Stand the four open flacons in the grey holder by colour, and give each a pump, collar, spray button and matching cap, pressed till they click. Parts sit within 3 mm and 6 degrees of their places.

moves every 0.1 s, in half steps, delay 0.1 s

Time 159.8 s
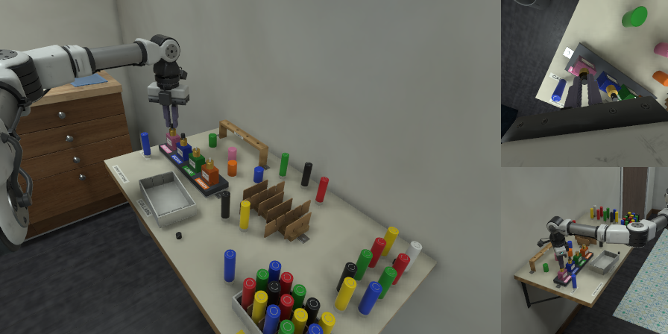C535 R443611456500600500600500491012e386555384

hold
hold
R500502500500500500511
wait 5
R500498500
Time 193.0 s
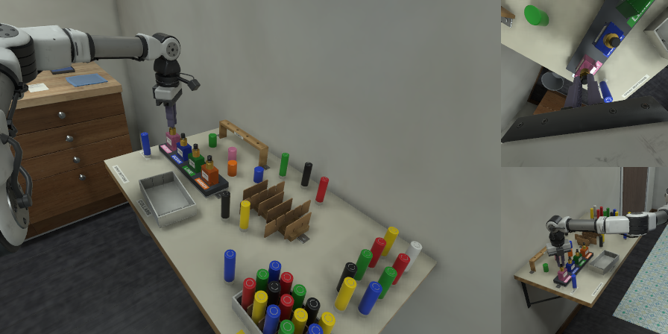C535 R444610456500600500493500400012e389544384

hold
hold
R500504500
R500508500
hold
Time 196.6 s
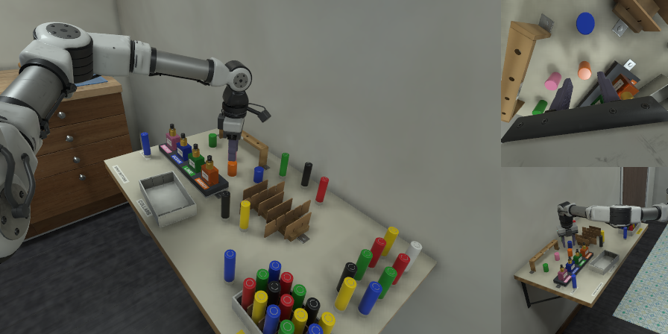C535 R494620429500600501492501400047e413544390

R499546501
R500540500
R499532499
R499524499
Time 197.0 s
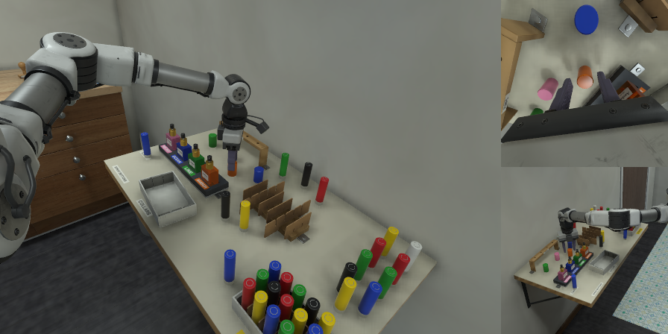C535 R493629429500600500492500400047e414548391

R500512500
hold
R500500500
hold
R500500500500500500460
R500500500500500500460
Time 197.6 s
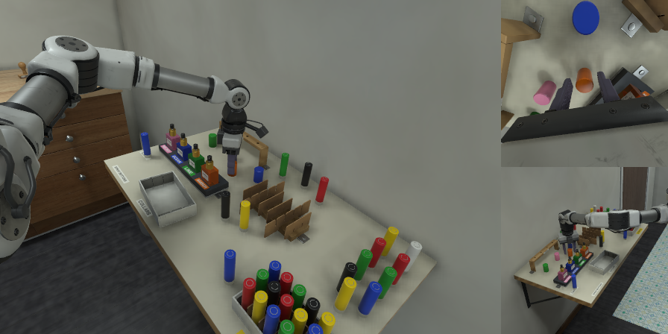C535 R493630429500600500492500400047e414549391

R500500500500500500460
R500500500500500500460
R500500500500500500472
hold
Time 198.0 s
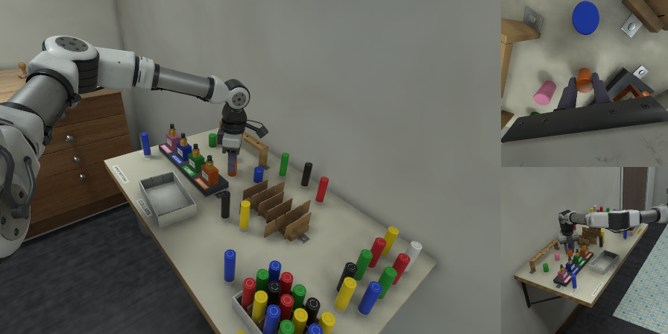C535 R493630429500600500492500400027e414549391

R500498500
R500484500e493498498
R500464500
R497438497500504500500
R493416493500510500500
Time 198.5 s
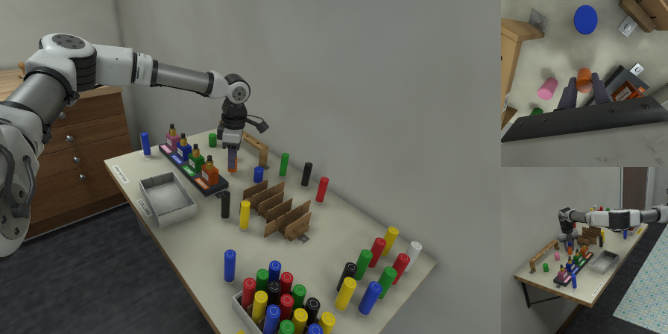C535 R493623429500600501491501400027e412546391

R485408484500512500500
R478412476500512500500
R468434462499512501500
R458458451499512501500
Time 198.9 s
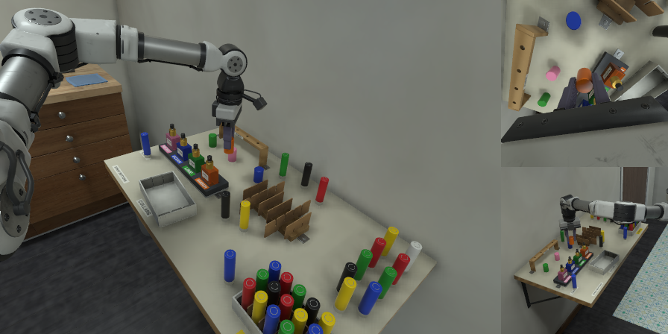C535 R489605423500600501482501402027e406535387

R453480448500512500500
R456494448500510500500
R467500460499506501500
R478500476499504501500
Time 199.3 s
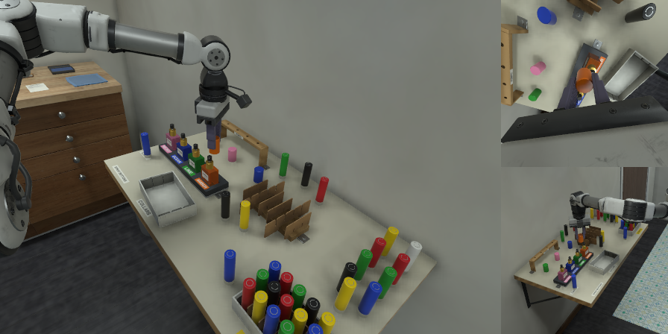C535 R480602413500600501475501403027e395531382

R491500490
hold
hold
R500516500497500500500
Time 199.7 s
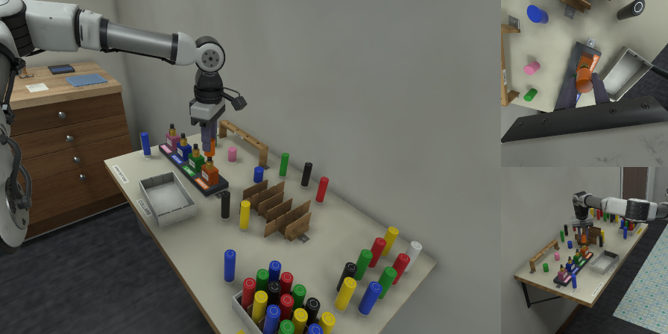C535 R478602412500600501474501404027e394531381

R500530500496500498500e498526510
R500530500
R500522500
R500518500
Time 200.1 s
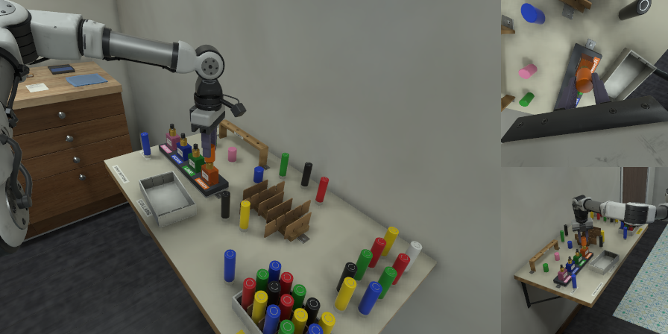C535 R478608412500600499474499404027e393535383

R500518500
R500522500
R500524500
R500522500
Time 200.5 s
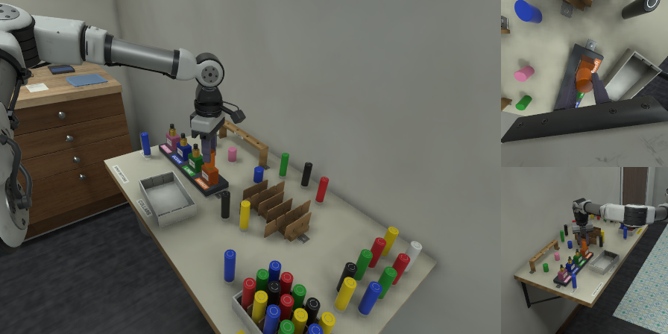C535 R478612412500600499474499404027e393537384

R500522500
R500522500
R500528500
R500530500
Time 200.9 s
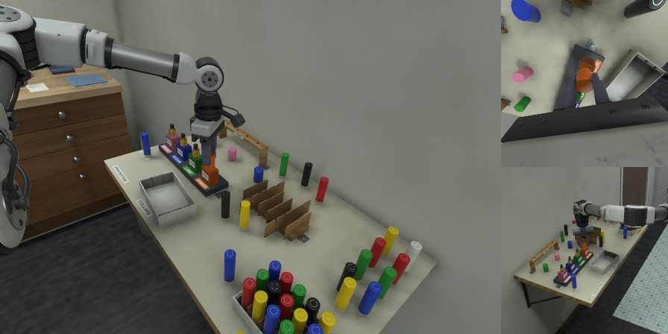C535 R478613412500600500474500404027e394537384

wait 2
R500518500
R500506500
R500498500
R500492500
